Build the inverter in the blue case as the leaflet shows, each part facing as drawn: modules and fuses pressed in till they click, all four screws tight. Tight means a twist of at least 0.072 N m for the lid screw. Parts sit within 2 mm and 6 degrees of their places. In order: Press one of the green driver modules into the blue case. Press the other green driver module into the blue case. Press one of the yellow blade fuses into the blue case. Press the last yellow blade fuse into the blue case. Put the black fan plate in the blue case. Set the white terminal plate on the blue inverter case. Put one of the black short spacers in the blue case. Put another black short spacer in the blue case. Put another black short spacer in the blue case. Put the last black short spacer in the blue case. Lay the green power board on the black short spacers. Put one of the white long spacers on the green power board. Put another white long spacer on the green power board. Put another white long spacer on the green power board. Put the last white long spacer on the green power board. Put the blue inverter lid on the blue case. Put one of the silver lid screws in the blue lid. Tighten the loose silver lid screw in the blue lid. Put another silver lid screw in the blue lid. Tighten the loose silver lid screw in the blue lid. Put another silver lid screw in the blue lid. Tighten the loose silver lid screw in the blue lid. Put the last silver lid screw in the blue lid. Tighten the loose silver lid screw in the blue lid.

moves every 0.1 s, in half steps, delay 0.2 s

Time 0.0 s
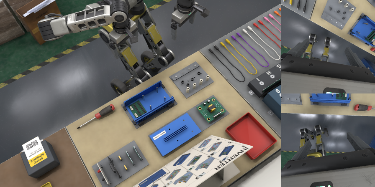C562 R475724422500600500432500427110e405688422 L537723443500600500432500427110e567688506

hold
R500494500 L500494500
R500480500e500480500 L500480500e500482500
R500464500e500464500 L500464500e500464500
R500458500e500458500 L500458500e500458500
R500464500e499462499 L500464500e501462501
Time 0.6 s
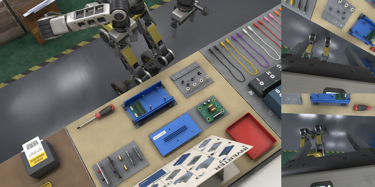C562 R475721422500600500432500427110e405686423 L537719443500600500432500427110e566686506

R500476500e499472499 L500476500e503472500
hold
hold
hold
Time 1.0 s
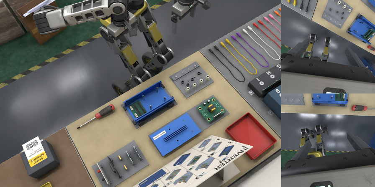C562 R475714422500600500432500427110e405678422 L537713443500600500432500427110e567678506

hold
R500498500
hold
R499500499
R494500497501504499500
R490502492500506497500
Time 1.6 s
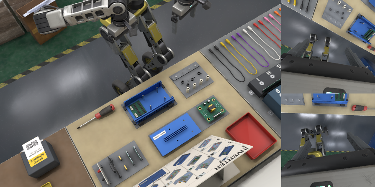C562 R475714422500600500432500427110e405678422 L537713443500600500432500427110e567678506

R489504488502508496500e486512505
R486506488502510496500e481516506
R485506486503510494500e480522505
R482510484505510493500e481528503
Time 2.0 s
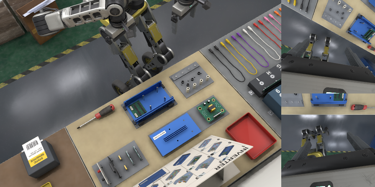C562 R473715421502600501429502430110e403680423 L537713443500600500432500427110e567678506

R482512484505512493500e479536500
R482516484506514495500e482540498
R485518484507512493500e483544496
R491522484509510492500e489546494
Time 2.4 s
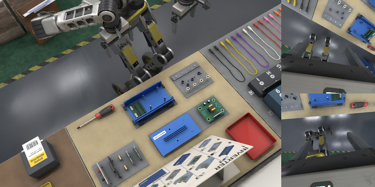C562 R470717417507600503423508436110e398687423 L537713443500600500432500427110e567678506

R495524488509508492500e490550492
R500526492507506493500e499552487
R507526493509504495500e507548483
R514528495509500495500e512546478
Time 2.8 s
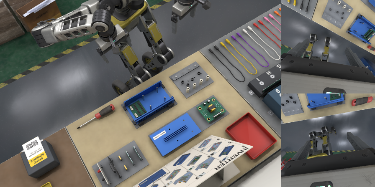C562 R467722414514599509419516443110e396698422 L537713443500600500432500427110e567678506

R520526498507498496500
R524524500504496499500e530540473
R530522503504494502500e537538469 Le500500500
R535518503501490501500e543528467
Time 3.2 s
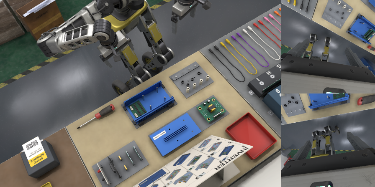C562 R470727413518597515420523445110e398708418 L537713443500600500432500427110e567678506

R538512503497488503500e545518470 Le499500499
R536512508497488506500e544510471
R535508509494490505500e547502474
R534504507493490507500e545496475
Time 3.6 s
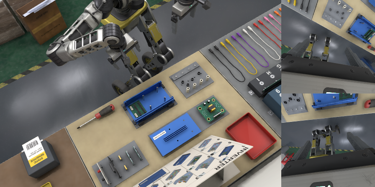C562 R478731414515597517423523440110e407714411 L537713443500600500432500427110e567678506

R532500506493490507500e542488478
R528498504490490507500e539486481
R524498503487492506500e535484485
R520498504490494507500e533482489 Le501496501
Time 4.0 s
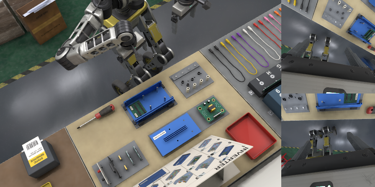C562 R485732415509599513427515433110e417713406 L537713443500600500432500427110e567678506

R517496504490494507500e526480493
R514496501491494505500e522482494
R511494501493496504500e517486495
R508496500494498503500e513490496
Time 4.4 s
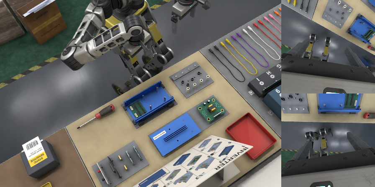C562 R490732416503600505431506428110e424710403 L537713443500600500432500427110e566678506

R506498500494498503500e509492498
Re507496499
R500500500500500500500
hold
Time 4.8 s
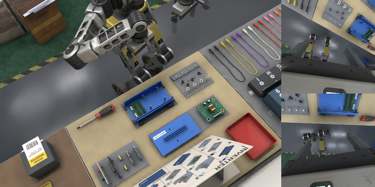C562 R492731416500600500432500426110e428707402 L537713443500600500432500427110e567677506

hold
hold
B500500498
B500500492
B500500484
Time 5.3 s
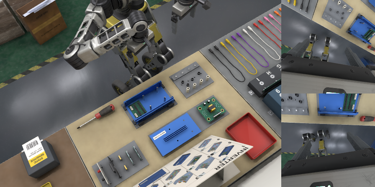C562 R492731416500600500432500426110e428707402 L537713443500600500432500427110e567677506

B500500476
L499500499 B500500467
B500500459
R497500500 B500500452
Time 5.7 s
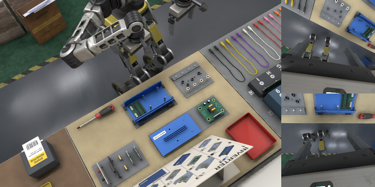C562 R487731415500600500429500430110e423707404 L534713441500600500429500430110e566677502

B500500446
B500500440
B500500434
B500500429
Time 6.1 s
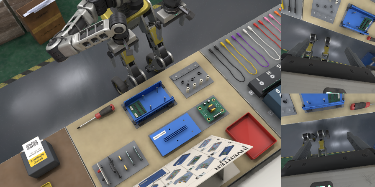C562 R471731415500600500420500441110e406707413 L521713433500600500419500441110e562677489

L497500500 B500500426
B500500423
B500500421
R499500501 B500500419
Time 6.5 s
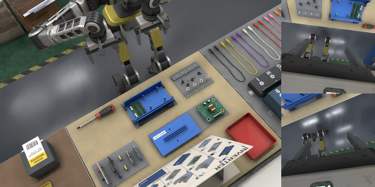C562 R448731418500600500409500459110e384707431 L501713425500600500409500459110e552677472

B500500418
B500500419
B500500421
B500500423
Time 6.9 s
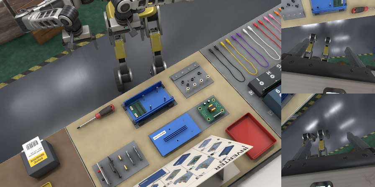C562 R423731429500600500401500483110e364707456 L476713422500600500401500483110e537677454

B500500426
B500500430
B500500435
B500500441
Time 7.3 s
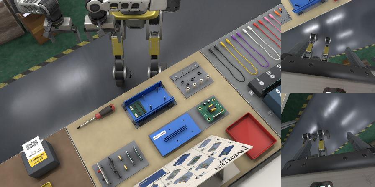C562 R402731444500600500400500507110e351707485 L452713425501600500400501507110e519677442

B500500447
R501500499 L501500499 B500500453
B500500460
B500500468
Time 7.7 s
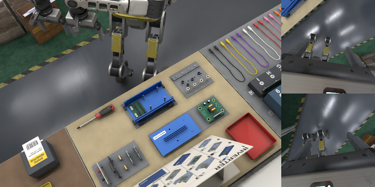C562 R388731459500600500403500525110e346707508 L434713431500600500403501525110e503677435

B500500477
L501500499 B500500485
R500500497 B500500493
B505500498
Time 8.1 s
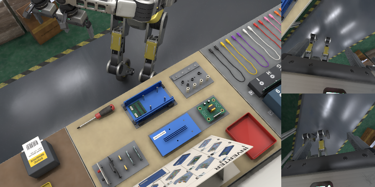C562 R382731468500600500406500535110e345707521 L425713436500600500406501535110e494677433

B515500501
L500500497 B527500500
B539500500
B548500500
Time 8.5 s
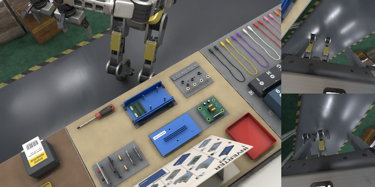C562 R381731467500600500407500536110e344707520 L423713434500600499407500536110e492677430

B556500500
B561500499
B563500499
B563500500
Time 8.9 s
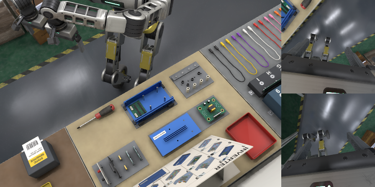C562 R374731447500600500407500536110e337707501 L416713415500600499407500536110e485677411

B561500500
B556500500
B549500500
B541500500
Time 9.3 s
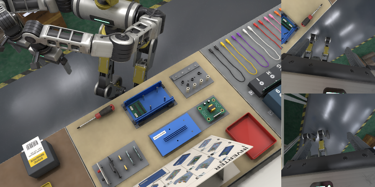C562 R363731421500600500407500536110e327707475 L406713389500600500407500536110e475677385

B530500500
B518500500
hold
B500500506
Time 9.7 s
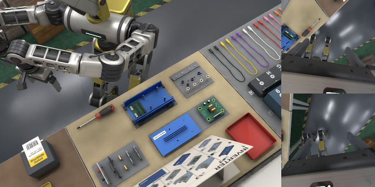C562 R356731404500600500407500536110e320707458 L399713371500600500407500536110e468677368

B499500516
B500500527
B501500536
R501500499 L501500499 B501500546
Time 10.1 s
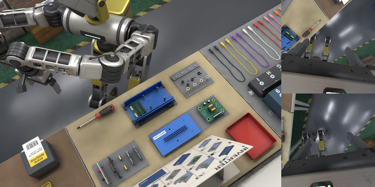C562 R357731401500600500406500534110e320707454 L400713370500600500406500534110e470677367

B501500554
B500500561
R501500499 L503500500 B500500567
B500500573
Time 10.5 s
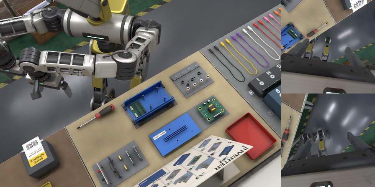C562 R366731388500600500402500521110e321707436 L413713363500600500402500521110e482677370

B500500576
B500500578
B500500578
B500500578
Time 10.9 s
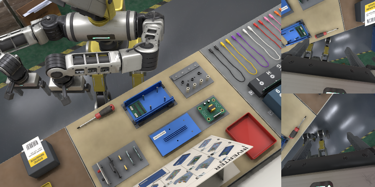C562 R383731372500600500400500499110e329707408 L434713357500600500400500499110e500677379

B500500575
B500500571
B500500566
B500500560
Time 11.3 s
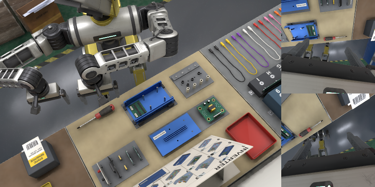C562 R405731358500600500403500475110e344707381 L458713356500600500403500476110e517677393

B500500552
B500500544
R499500501 L497500500 B500500534
B500500524
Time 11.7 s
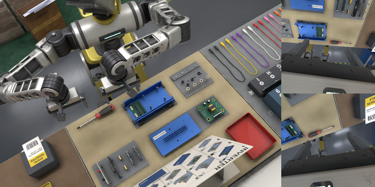C562 R424731352500600500409500458110e360707363 L477713360500600500409500458110e528677407

R497500500 B500500514
L499500499
hold
hold
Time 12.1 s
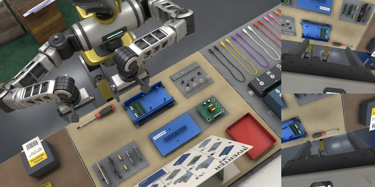C562 R433731350500600500413500451110e368707356 L484713362500600500413500451110e532677413

hold
R515512492500500500460e507496496 L515510511
R533524483500500500460e522492488 L531520526
R555538472500498500460e536490481 L552530540
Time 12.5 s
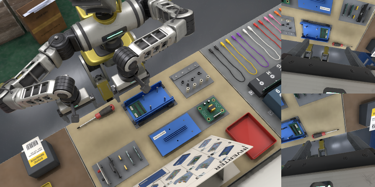C562 R433731350500600500413500451110e368707356 L484713362500600500413500451110e531677413

R567550464500498500460e548494476 L564538547
R573554461500498500460 L569544553
R576556461499498499485 L572546556
R577558460499498499500 L572546556
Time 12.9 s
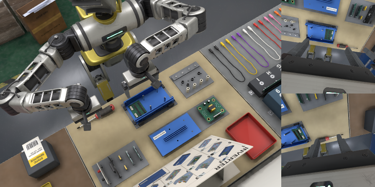C562 R443739344500600500413500450037e375706352 L495719370501600500413500451110e545680419

R576558459 L572544556
R576558459 L572544556
R576558461499498499500 L572544556e556530574
R576556461 L572544556e550528579
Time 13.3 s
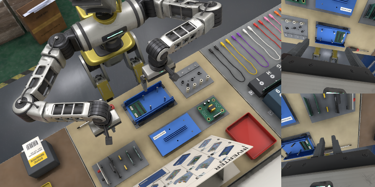C562 R460751335500600501414500449022e390710347 L510729382500600500413500451110e561688432

R573554461499498499500 L572544556
R564548467 L572546556
R551542473 L572546556
R533532483499498499500 L571544555
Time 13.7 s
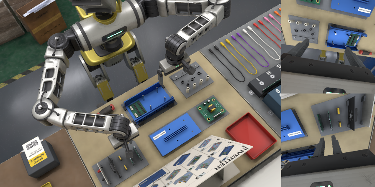C562 R476764327500600501415500448022e406714344 L527739395500600500413500451110e573695449

R516524491 L571544555
R504514496 L569544556
R500506500500500500500 L568542555
L560536546
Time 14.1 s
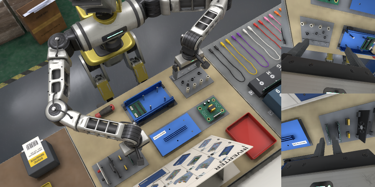C562 R484771322500600500415500447022e415717345 L543749407500600500413500451110e578703469

L546530536
L534522526
L525514518
L514506509
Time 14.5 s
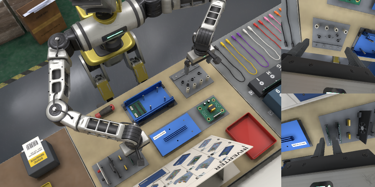C562 R484772322500600500415500447022e415718345 L556757417500600500413500451110e578708485

hold
L500500500
hold
hold
R500508500
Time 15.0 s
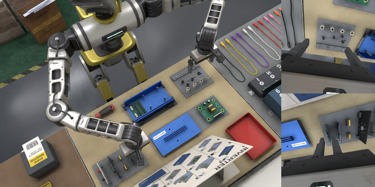C562 R484772322500600500415500447022e415718345 L559759419500600500413500451110e577709489

R499518501
R499530501
R500534500
R500526500
R500516500
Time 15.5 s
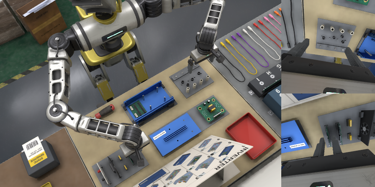C562 R483775323500600500415500447022e415719345 L559759419500600500413500451110e577709489

hold
R500502500
R500500500500500500478
hold
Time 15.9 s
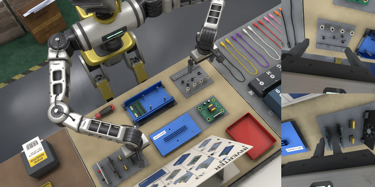C562 R483780323500600500415500447022e415721345 L559759419500600500413500451110e577709489

hold
hold
R500496500
R500482500
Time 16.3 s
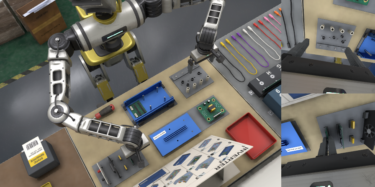C562 R483780323500600500415500447004e415721345 L559759419500600500413500451110e577709489

R500462500
R500444503
R502438511
R504450540
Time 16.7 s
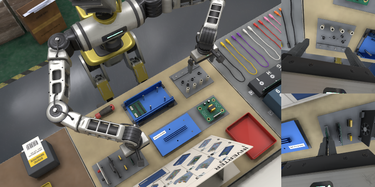C562 R483774323500600500415500447004e415719345 L559759419500600500413500451110e577709489

R505470571
R505486589
R506496597
R508500598
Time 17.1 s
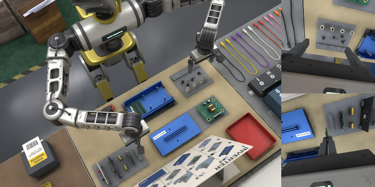C562 R484765334500600499415500447004e413715345 L559759419500600500413500451110e577709489

R508502598
R508502598
R508500598
R506502597
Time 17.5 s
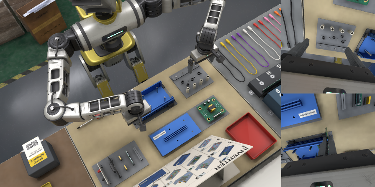C562 R486765355500600500415500447004e414716345 L559759419500600500413500451110e577709489

R505508589e535500506
R505526563
R504542537 L500500500
R502540517
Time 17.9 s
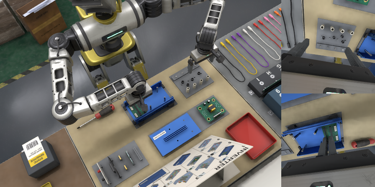C562 R488766375500600500415500447004e421716346 L559759419500600500413500451110e577709489

R501528504
R500514500
hold
hold
